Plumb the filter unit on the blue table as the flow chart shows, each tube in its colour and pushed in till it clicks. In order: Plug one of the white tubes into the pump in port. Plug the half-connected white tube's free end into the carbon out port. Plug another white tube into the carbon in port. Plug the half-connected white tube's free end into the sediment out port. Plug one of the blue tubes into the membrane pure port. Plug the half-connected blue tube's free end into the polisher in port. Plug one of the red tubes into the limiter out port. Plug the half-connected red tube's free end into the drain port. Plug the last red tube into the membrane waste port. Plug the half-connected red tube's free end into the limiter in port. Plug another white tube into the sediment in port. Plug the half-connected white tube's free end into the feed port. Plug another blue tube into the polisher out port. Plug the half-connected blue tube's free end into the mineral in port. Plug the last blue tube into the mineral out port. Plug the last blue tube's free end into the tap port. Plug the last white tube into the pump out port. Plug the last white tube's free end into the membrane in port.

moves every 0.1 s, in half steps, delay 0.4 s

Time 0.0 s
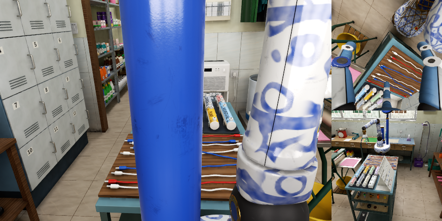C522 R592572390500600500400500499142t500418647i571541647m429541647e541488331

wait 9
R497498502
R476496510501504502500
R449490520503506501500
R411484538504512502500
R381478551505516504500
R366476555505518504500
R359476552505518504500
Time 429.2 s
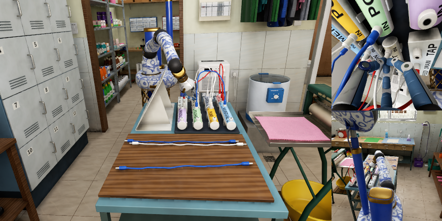C522 R536611576545584530442502581000t500493647i504504646m490505648e490526629

hold
R501504502t500505497i495496496m509495495
Rt500497499i503500499m502499498
Rt500489500i511505500m494504499
Rt500487500i513506501m491505499
Rt500488500i511506501m490505499
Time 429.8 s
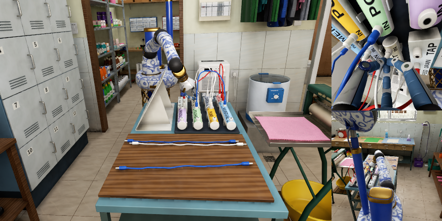C522 R536611576544584530441502581000t500493647i504504646m491505648e490526629

Rt500492500m493503500
R500500500t500495500m498501500
Rt500497500
hold
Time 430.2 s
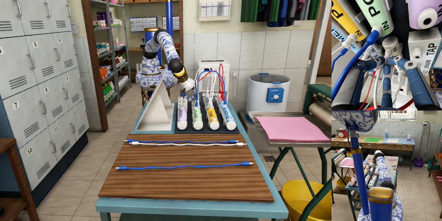C522 R536611576544584530441502581014t500484647i512507646m487508646e490526629

hold
R497496499t500501500
R494488497
R485470490t500502500
R478450485500498500500
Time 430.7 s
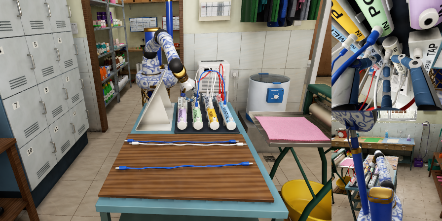C522 R536611576544584530442501581028t500476646i518511647m481510646e490526629

R475420494496484500500t500502500
R480394509489468502500
R489378529483454503500
R494374545481442504500
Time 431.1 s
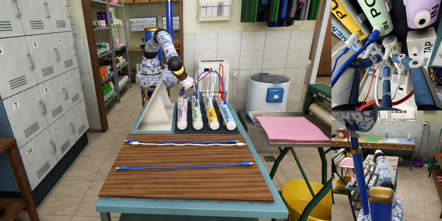C522 R534607574544584530442501581027t500478646i518511647m482510646e489525629

R497372562478434506500
R496380576478430506500
R495394591477426504500
R493414599477426504500
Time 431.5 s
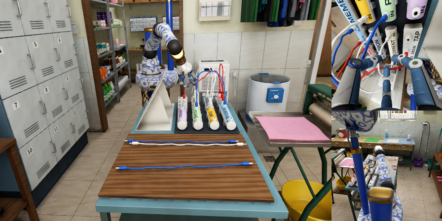C522 R531585577536588532424507564026t500479646i518511647m482510646e488516633

R491442612476426507500
R491470623475426508500
R491502631476426507500
R489526636478428506500t500497500i503501500m498502500
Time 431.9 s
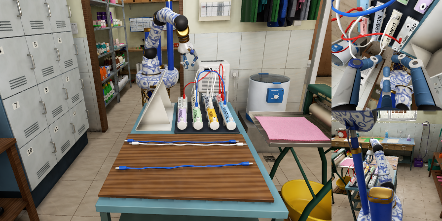C522 R529565591519593530404512524026t500479646i518511647m482510646e489498648

R490550633478430506500
R489568624478434506500
R492592602481440504500
R494610577483450503500
